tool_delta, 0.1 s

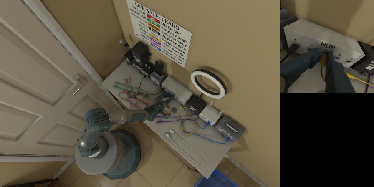R 75 1143 423, 65 43 63, 71 -7 -70, 15. Base. Camera 2046, -13 92 37, 99 14 0

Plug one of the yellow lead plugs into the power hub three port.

R504499502499518501485 B500500500
